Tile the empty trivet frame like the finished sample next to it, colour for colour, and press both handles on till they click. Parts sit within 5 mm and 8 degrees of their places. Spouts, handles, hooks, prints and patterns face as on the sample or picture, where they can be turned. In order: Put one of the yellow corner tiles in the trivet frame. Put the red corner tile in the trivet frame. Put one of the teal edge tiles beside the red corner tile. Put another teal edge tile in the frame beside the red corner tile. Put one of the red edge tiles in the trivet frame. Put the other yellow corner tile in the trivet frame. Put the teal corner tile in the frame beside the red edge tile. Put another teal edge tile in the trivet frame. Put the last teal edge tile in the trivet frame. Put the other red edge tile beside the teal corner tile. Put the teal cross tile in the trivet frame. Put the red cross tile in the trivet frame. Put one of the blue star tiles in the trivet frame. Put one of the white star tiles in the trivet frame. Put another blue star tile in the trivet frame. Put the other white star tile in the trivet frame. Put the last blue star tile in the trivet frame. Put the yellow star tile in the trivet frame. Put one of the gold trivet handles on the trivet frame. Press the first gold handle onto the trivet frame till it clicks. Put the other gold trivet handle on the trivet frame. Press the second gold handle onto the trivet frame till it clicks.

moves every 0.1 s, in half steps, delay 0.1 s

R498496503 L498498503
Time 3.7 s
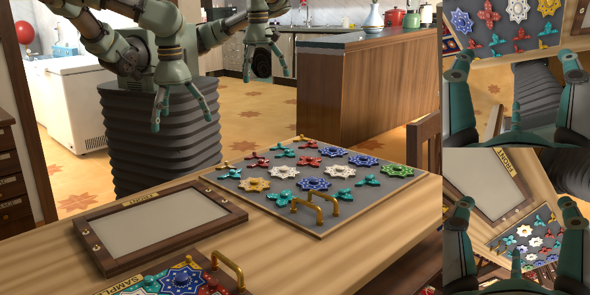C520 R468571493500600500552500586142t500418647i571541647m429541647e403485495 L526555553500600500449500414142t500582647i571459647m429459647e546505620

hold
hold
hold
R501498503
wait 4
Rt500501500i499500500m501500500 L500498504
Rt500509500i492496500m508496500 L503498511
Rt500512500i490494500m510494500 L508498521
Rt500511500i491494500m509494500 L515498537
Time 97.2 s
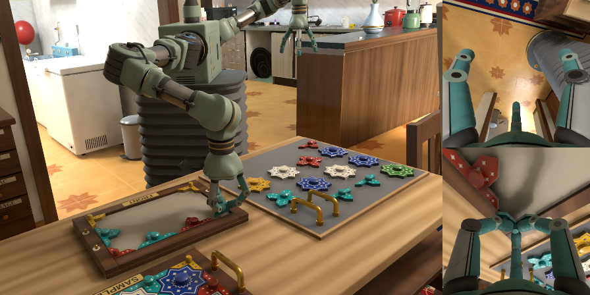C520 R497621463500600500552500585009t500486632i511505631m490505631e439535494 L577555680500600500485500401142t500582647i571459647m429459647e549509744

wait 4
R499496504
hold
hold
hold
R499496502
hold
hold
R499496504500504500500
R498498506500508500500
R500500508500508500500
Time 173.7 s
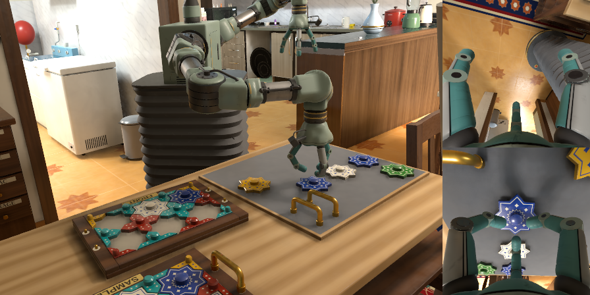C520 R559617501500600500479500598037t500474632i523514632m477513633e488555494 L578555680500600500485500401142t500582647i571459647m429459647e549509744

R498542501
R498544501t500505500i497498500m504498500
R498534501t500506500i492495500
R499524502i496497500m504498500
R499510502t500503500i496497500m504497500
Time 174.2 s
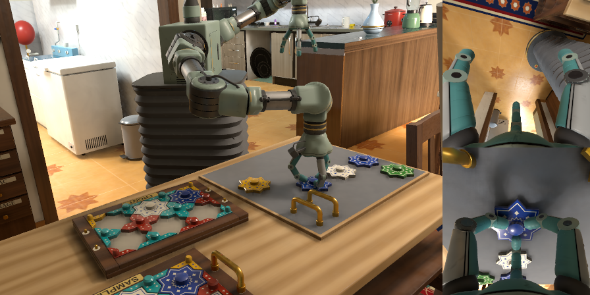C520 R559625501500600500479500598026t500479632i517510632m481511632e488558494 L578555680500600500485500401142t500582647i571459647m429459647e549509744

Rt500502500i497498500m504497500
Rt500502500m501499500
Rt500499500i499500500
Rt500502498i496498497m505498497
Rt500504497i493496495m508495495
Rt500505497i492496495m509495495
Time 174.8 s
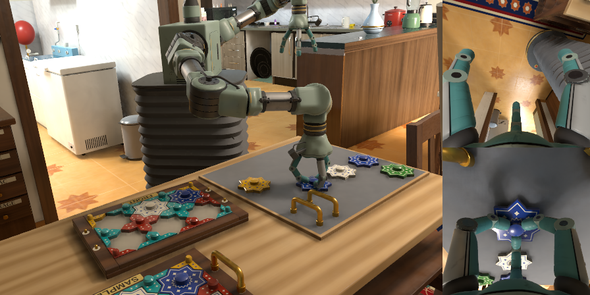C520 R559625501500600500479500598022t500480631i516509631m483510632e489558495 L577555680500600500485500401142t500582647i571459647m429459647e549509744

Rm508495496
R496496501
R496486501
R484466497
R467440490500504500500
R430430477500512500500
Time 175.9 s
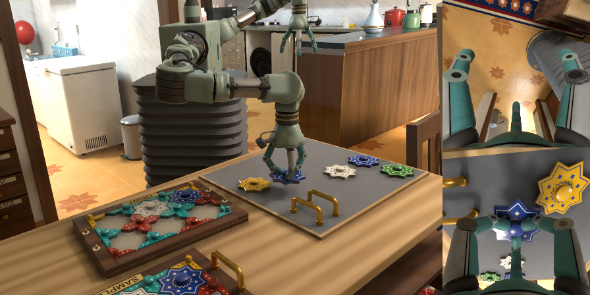C520 R532615492500600500496500600021t500481631i515508631m484509632e459540490 L577555680500600500485500401142t500582647i571459647m429459647e549509744

R316494444500536500500e368386530
R316494444500536500500e376400541
R314494443500538500500e386416548
R314494443500538500500e395428552
R313496443500536500500e400442556
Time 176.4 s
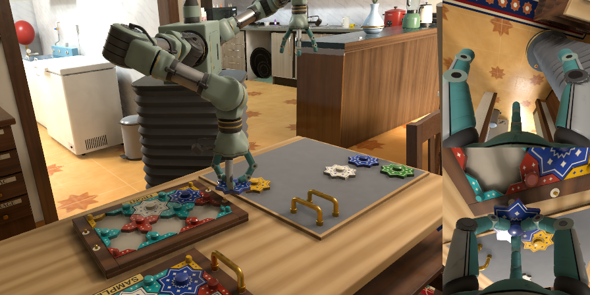C520 R495614480500600500521500598021t500481631i515508631m484509632e433519498 L577555680500600500485500401142t500582647i571459647m429459647e549509744

R315496441500536500500e409460554
R315496441500536500500e415472554
R315496441499536502500e425484551
R314496443499536502500e433498545
R316498444499536502500
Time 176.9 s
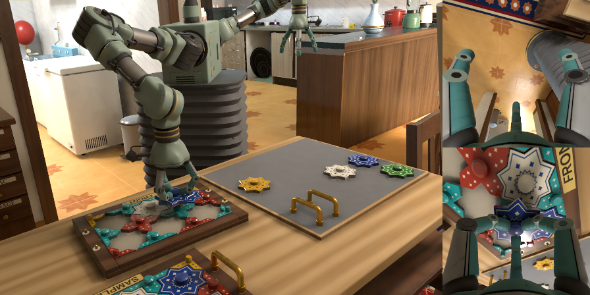C520 R458614468500600500545500589021t500481631i515508631m484509632e416514509 L577555680500600500485500401142t500582647i571459647m429459647e549509743

R334508449500532500500t500504498m508496495
R364522458500522500500
R404528472i494496497
R448526485498504501500
R476518495
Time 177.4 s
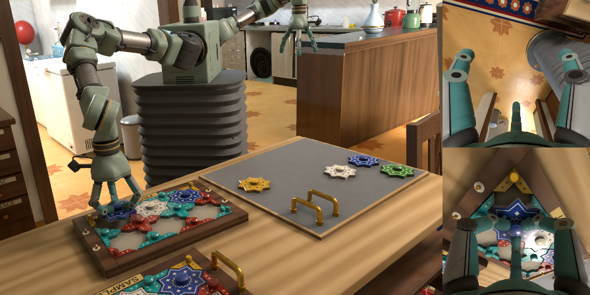C520 R431617459501600501560499580021t500481631i515508631m484509631e409518512 L577555680500600500485500401142t500582647i571459647m429459647e549509743

hold
R498502501
hold
hold
hold
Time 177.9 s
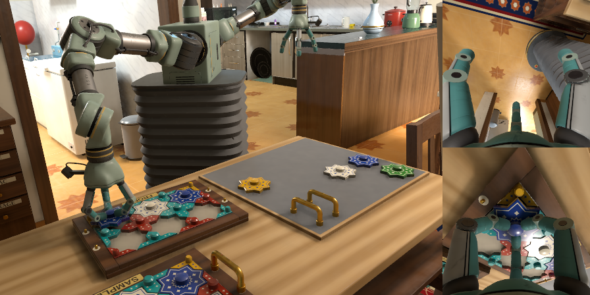C520 R428620458500600499560500580021t500481631i516508631m484509631e409520512 L577555680500600500485500401142t500582647i571459647m429459647e549509743

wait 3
R501496504
R503498505500496500500
R503502505
R503504503
R501508502
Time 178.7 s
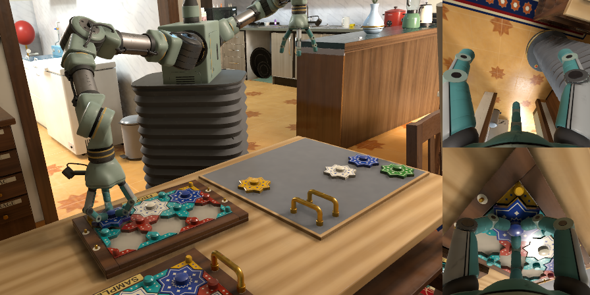C520 R429621458500600500559500581021t500481631i516508631m484509631e409520512 L577555680500600500485500401142t500582647i571459647m429459647e549509743

R499508502
R498510501
R498508501
R499506502
hold
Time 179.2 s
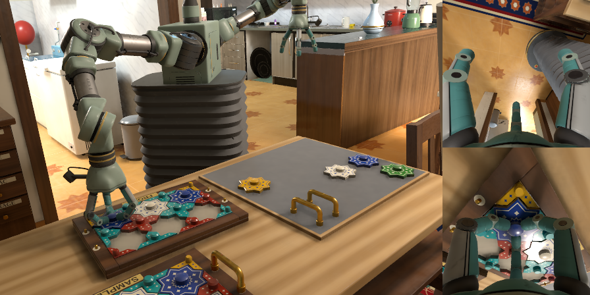C520 R429623458500600500558500581021t500481631i516508631m484509631e410521511 L577555680500600500485500401142t500582647i571459647m429459647e549509743

R499500502
hold
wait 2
Rt500502499i496498498m504498498
Rt500500499i499500500m501500500
R499494504t500499500i501501500m499501500
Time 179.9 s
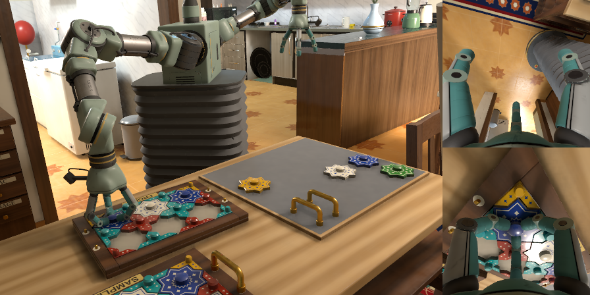C520 R429624458500600500558500581022t500480632i516508632m484509632e410522511 L577555680500600500485500401142t500582647i571459647m429459647e549509743

Rt500497500i503501500m498501500
Rt500497500i503502500m497502500
R498496501
Ri503502500
Ri502502500m499501500
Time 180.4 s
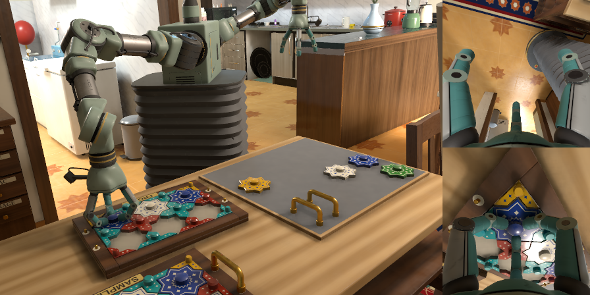C520 R429623458500600500558500581029t500477632i519510632m481511632e410521511 L577555680500600500485500401142t500582647i571459647m429459647e549509743

R499492502t500499501
R499484502
R510466507i501501501m499500501e496484507
R533450516
R572444532500498500500t500498500i502501500m497501500
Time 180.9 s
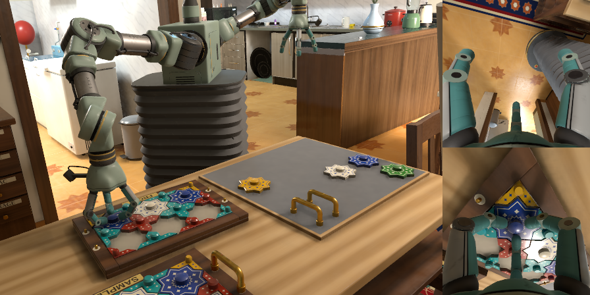C520 R430621459500600500558500581032t500475633i521512632m479512632e409519512 L577555680500600500485500401142t500582647i571459647m429459647e549509743

R613454548i502501500
R647472562500496500500e542468479
R664486567
R669494571501496498500
R671496571
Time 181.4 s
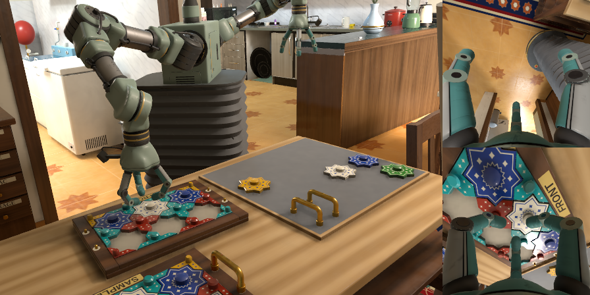C520 R455614468499600499557501582037t500474632i523513633m477513632e417512508 L578555680500600500485500401142t500582647i571459647m429459647e549509743

R670498573501498498500e575522449
R670498573501498498500e580536446
R670498573501498498500e589550445
R670496573e597564445
R670496573500498500500e608580446
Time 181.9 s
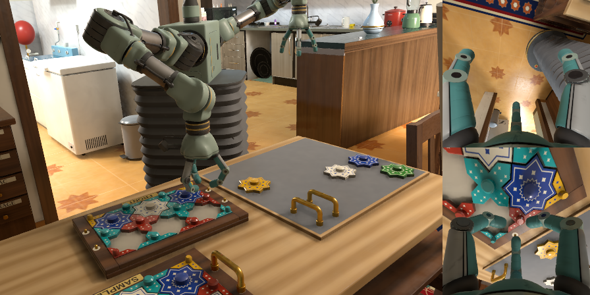C520 R490614482500600500555500583037t500474632i523513633m477513632e434519498 L577555680500600500485500401142t500582647i571459647m429459647e549509743

R670496573500496500500e617596451
R671496571e629612459
R671498571
R671498571501498498500
R670496573
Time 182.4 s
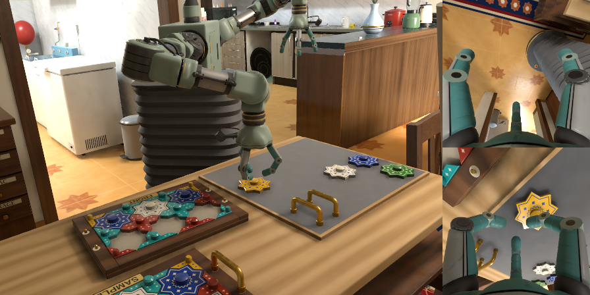C520 R525614496499600500554500584037t500474632i523513633m477513632e460540490 L578555680500600500485500401142t500582647i571459647m429459647e549509743

R672496574501498498500
R672496575498496499500
R670496575498496499500
R668496574
R654498566
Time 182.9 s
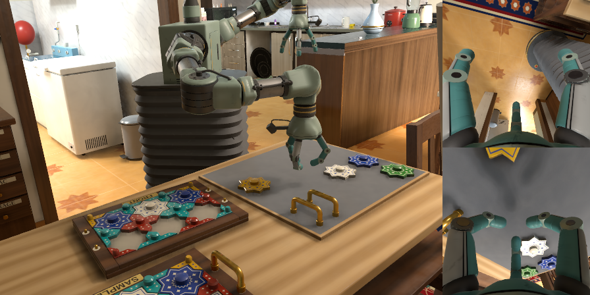C520 R560614511499600500552500585037t500474632i523513633m477513632e494558496 L578555680500600500485500401142t500582647i571459647m429459647e549509744

R629506557
R591510539
R550510523
R520508510
R503504503501498498500
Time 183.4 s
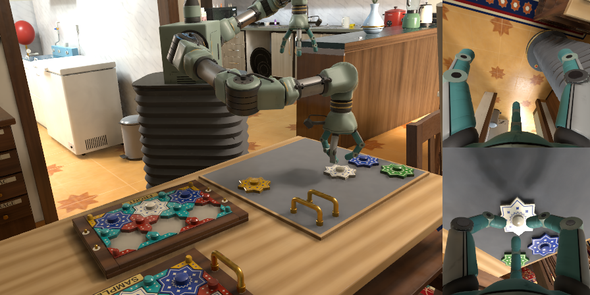C520 R581616520499600500551501586037t500474632i523513633m477513632e512560505 L578555680500600500485500401142t500582647i571459647m429459647e549509744

hold
hold
hold
hold
R499514504
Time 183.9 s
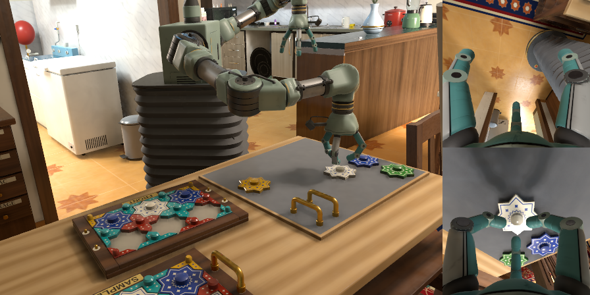C520 R582617520500600500551500586037t500474632i523513633m477513632e512561505 L578555680500600500485500401142t500582647i571459647m429459647e549509744

R499530504
R498542506
R499542504t500505500i496498500m503499500
R499532504t500506500m509495500
R499522502i496498500
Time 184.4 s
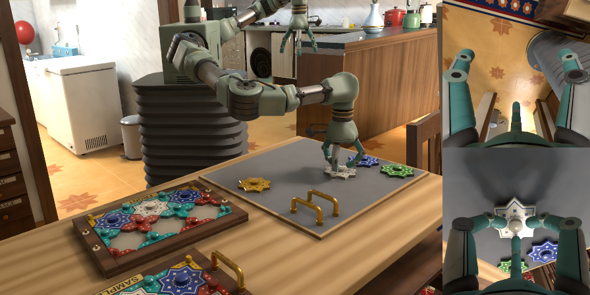C520 R582624520500600500551500586031t500477633i521512633m480512632e512565506 L578555680500600500485500401142t500582647i571459647m429459647e549509744

R499510502t500503500i496498500m504498500
R498504501t500503500i496498500m499501500
Rt500498500i496498500
Rt500499499i499499499m503498499
Rt500502498i497498497m507495496
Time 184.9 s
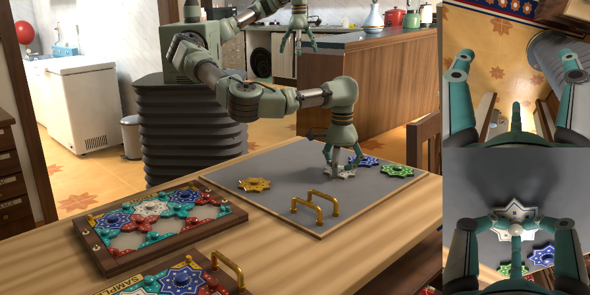C520 R582625520500600500551500586024t500479632i516509632m483510632e512565507 L577555680500600500485500401142t500582647i571459647m429459647e549509744

Rt500505497i493496495m510494495
Rt500505498
Rm507496496
R496494501
R498486501
R488466497
R473442486500498500500
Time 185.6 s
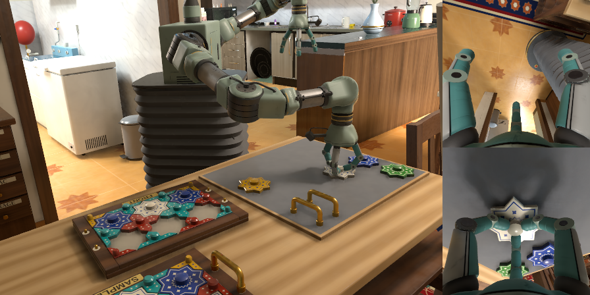C520 R582625520500600500551500586021t500480631i516508631m485508631e512565506 L578555680500600500485500401142t500582647i571459647m429459647e549509744

R441434468500492500500
R403440448500484500500
R370460431500478500500
R350476421500474500500
R343488416500472500500
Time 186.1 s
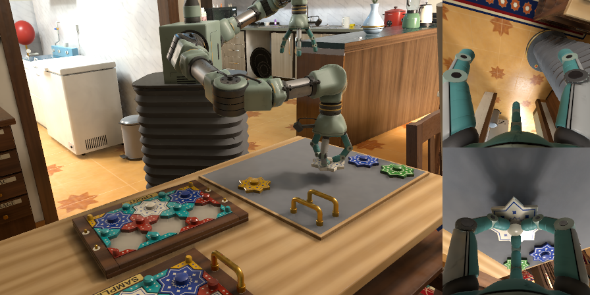C520 R566615512500600500543500590021t500480631i516508631m485508631e493557496 L577555680500600500485500401142t500582647i571459647m429459647e549509744

R341494416500472500500
R341496416499472502500
R341496416499472502500
R341494418499472502500
R343494418500472500500
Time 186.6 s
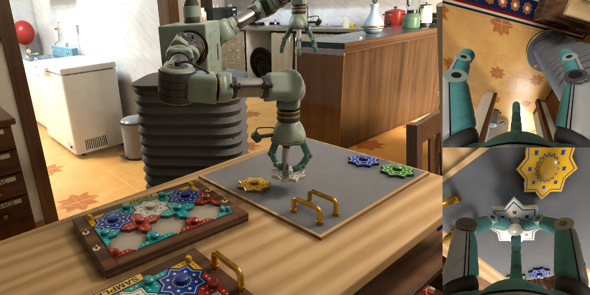C520 R534614494500600500524500597021t500480631i516508631m485508631e462542490 L577555680500600500485500401142t500582647i571459647m429459647e549509744

R341494416500472500500e384402518
R341494416500472500500e392410527
R343496416500474500500
R345498417500474500500
R359508425500478500500
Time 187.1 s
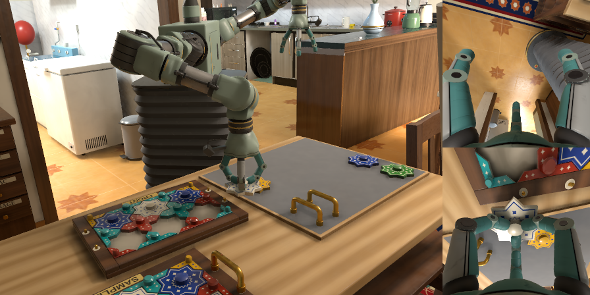C520 R503614477500600500505500600021t500480631i516508631m485508631e440524495 L577555680500600500485500401142t500582647i571459647m429459647e549509744

R384520441500484500500
R420526460
R456524479
R481516492
R494510500
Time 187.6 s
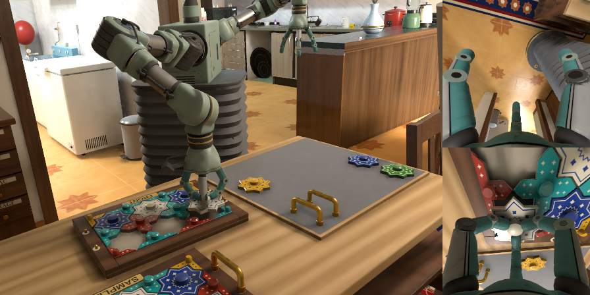C520 R484619466500600500496500600021t500480631i516508631m485508631e434520497 L577555680500600500485500401142t500582647i571459647m429459647e549509744

Rt500505497i494497497
hold
hold
hold
R499496502
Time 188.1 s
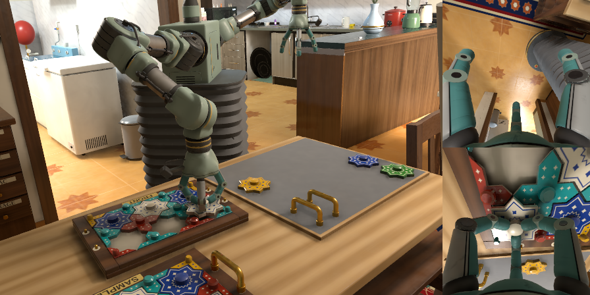C520 R484620466500600500496500600021t500480631i516508631m485508631e434521497 L577555680500600500485500401142t500582647i571459647m429459647e549509744

R501498502498498499500
R503500503
R501504502
R499508502500498500500
R499510502
R499510502
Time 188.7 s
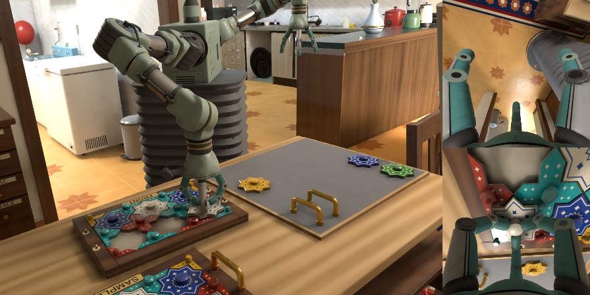C520 R484622466500600500495500600021t500480631i516508631m485508631e435522497 L577555680500600500485500401142t500582647i571459647m429459647e549509744

R499510502
R499508504
hold
hold
hold
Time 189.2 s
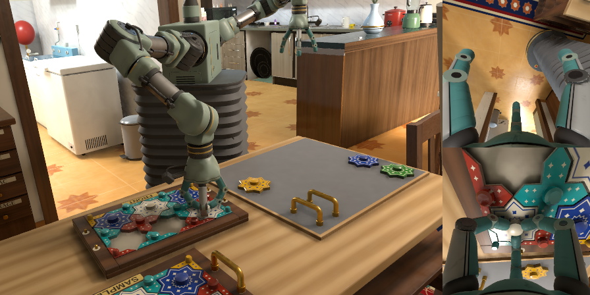C520 R484624467500600500495500600021t500480631i516508631m485508631e436522496 L577555680500600500485500401142t500582647i571459647m429459647e549509744

R498496501t500504498i496498498m506497497
Rt500501499i498499499m502499499
Rt500499500i501500500m499500500
Rt500498500i502501500m498501500
Rt500497500i503502500m497502500
Rt500497500
Rt500498500
Ri502501500m498501500
R499490502i501501500m498501500
R499480502
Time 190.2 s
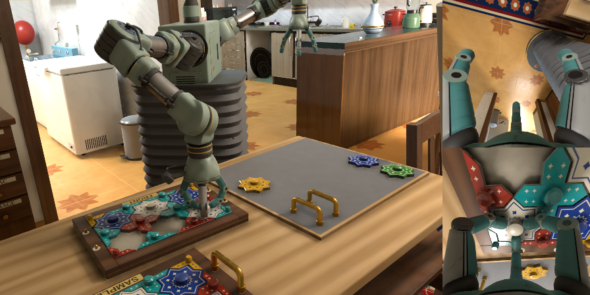C520 R484624466500600500495500600030t500476631i520511631m481511631e436522496 L577555680500600500485500401142t500582647i571459647m429459647e549509744

R512462510t500500501i501501501
R533446524m499501501e497492503
R570442546500496500500t500498501i503502501m497502501e512504495
R611454570500494500500
R641472587500490500500
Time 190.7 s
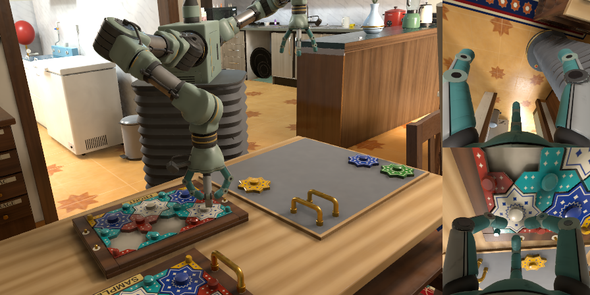C520 R491616471500600500494500600034t500475632i522512632m479512632e437522496 L577555680500600500485500401142t500582647i571459647m429459647e549509744

R657486598500490500500
R662494602500488500500
R664496602500490500500
R664496602500490500500
R664496602500490500500
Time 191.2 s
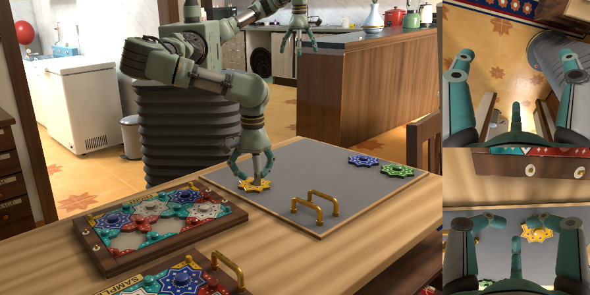C520 R523614490499600500486500599037t500474633i523513633m477513633e458539490 L578555680500600500485500401142t500582647i571459647m429459647e549509743

R663496604501490498500e663610513
R665496605501490498500e671590527
R665496605499488498500e679568542
R665496605498488499500
R665494605498488499500
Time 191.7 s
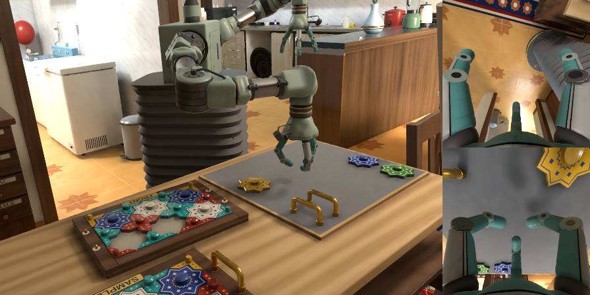C520 R557614510500600500479500598037t500474633i523513633m477513633e492557495 L578555680500600500485500401142t500582647i571459647m429459647e549509744

R663494604500488500500
R663494604500488500500
R661496604498490499500
R648500593499490498500
R624506580e620486608
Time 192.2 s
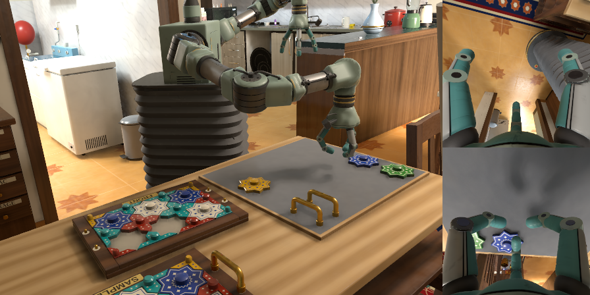C520 R587614529499600500472499596037t500474633i523513633m477513633e520559510 L578555680500600500485500401142t500582647i571459647m429459647e549509744

R587510557
R549510531
R519508512
hold
R498502501
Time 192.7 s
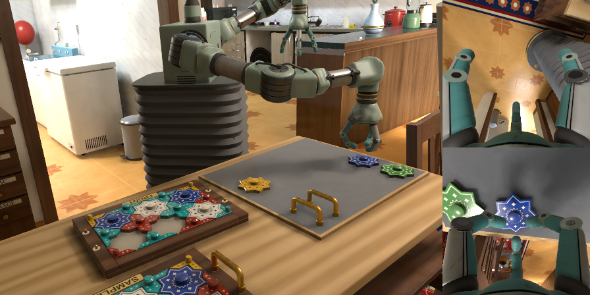C520 R605616540500600500469500595037t500474633i523513633m477513633e536558525 L578555681500600500485500401142t500582647i571459647m429459647e549509744

hold
hold
hold
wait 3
R496498499
hold
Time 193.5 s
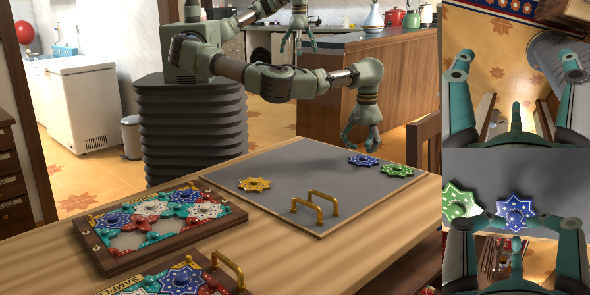C520 R605617540500600500469500595037t500474633i523513633m477513633e536558525 L578555680500600500485500401142t500582647i571459647m429459647e549509744

R496498499
R496498499
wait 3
R496512499
R497528497
R497542497
R499542498t500506500i496498500m504498500
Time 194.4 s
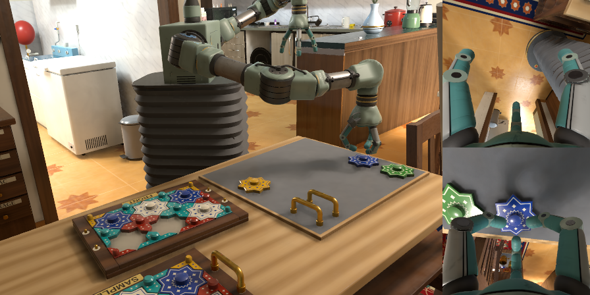C520 R605619539500600500469500595037t500474633i523513633m477513633e535560525 L578555681500600500485500401142t500582647i571459647m429459647e549509744

R498534499
R498522499t500506500i496498500m504497500
R498510499i496497500m504497500
Rt500503500i496497500m504497500
Rt500497500i496498500m499500500
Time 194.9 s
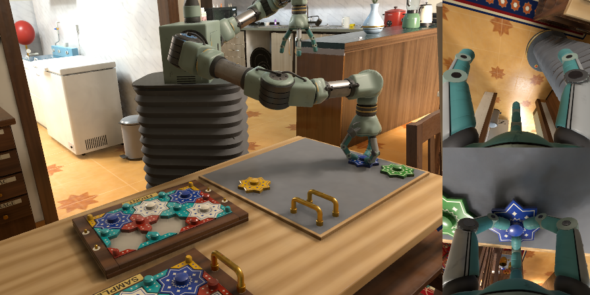C520 R605625539500600500469500595025t500480633i518510633m482511633e535563526 L577555681500600500485500401142t500582647i571459647m429459647e549509744

R496502499t500500498i498499498m503498498
Rt500503497i496498496m506496496
Rt500506497i493496495m509495495
Ri493497496
Rt500506498i493497496
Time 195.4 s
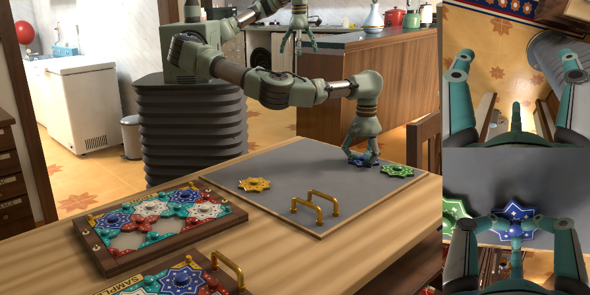C520 R605625539500600500469500595021t500480631i515508631m484509631e535563526 L578555681500600500485500401142t500582647i571459647m429459647e549509744

R496494501
R498484501t500505498
R487466494t500504498i494497497m506496497
R470440483t500503499i496498498m505496498
R436432462500504500500
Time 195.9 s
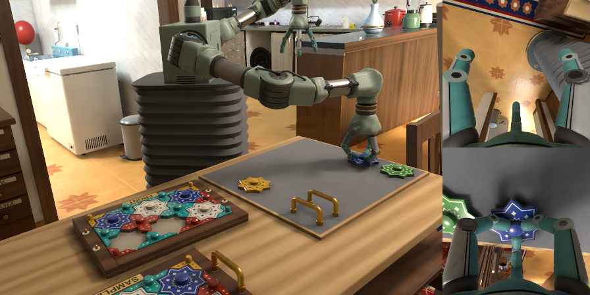C520 R603622538500600500469500595021t500481632i515508631m484510632e534561523 L578555680500600500485500401142t500582647i571459647m429459647e549509744

R395440438500506500500m506496496
R362460418500508500500t500504498i494497497m507495496
R344478406502510501500t500505497i493497496m508495495
R337490402502510501500t500506497
R337494402501510502500i493497496
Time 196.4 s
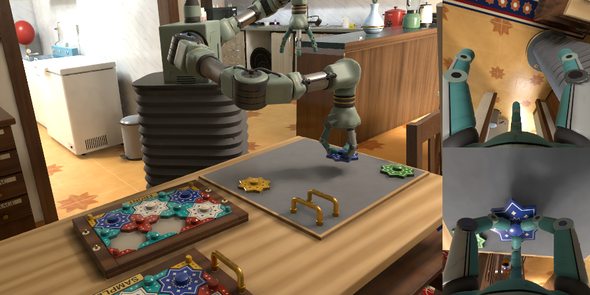C520 R578614522501600500475500597021t500481632i515508631m484510632e510557503 L577555680500600500485500401142t500582647i571459647m429459647e549509744

R335496401499510502500
R335496403499510502500
R335496403500510500500
R335494403500510500500
R337494402500510500500
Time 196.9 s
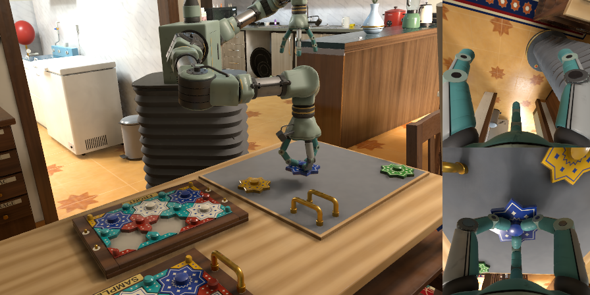C520 R545614502501600500481500598021t500481632i515508631m484510632e475549491 L577555680500600500485500401142t500582647i571459647m429459647e549509744

R337494402499510502500
R336494404499510502500
R336494404499510502500
R336494404500510500500
R337494402500512500500e401424531
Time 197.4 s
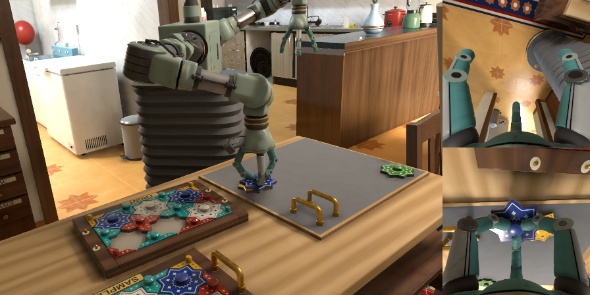C520 R516614484500600500487500599021t500481632i515508631m484510632e452534491 L577555680500600500485500401142t500582647i571459647m429459647e549509744

R337494402500512500500e411440534
R335496401500510500500e421456533
R335498403498510499500e432464532
R336498404498510499500e444476527
R353506413498510499500e459494519
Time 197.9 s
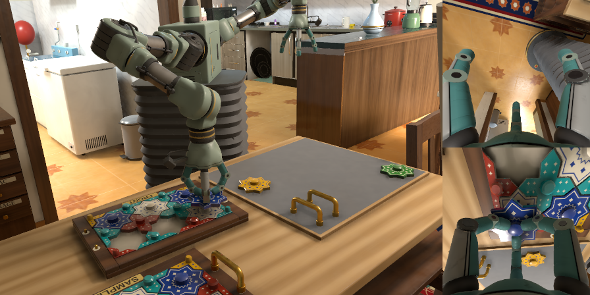C520 R480614462500600500496500600021t500481632i515508631m484510632e431520499 L577555680500600500485500401142t500582647i571459647m429459647e549509744

R379518429e477510508
R416528452e489518501
R453526476
R480518490499500502500
R494508498
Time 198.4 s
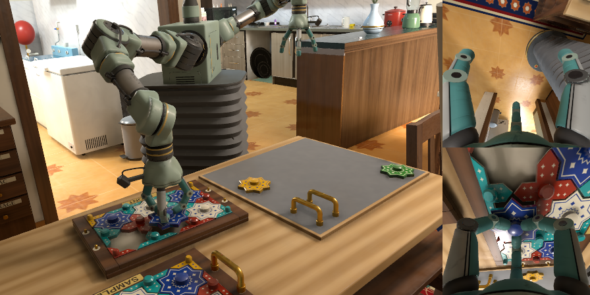C520 R463619452501600500498500600021t500481632i515508631m484510632e428522500 L577555680500600500485500401142t500582647i571459647m429459647e549509744

R498502501
hold
hold
Rt500505496i494497497m508494494
hold
hold
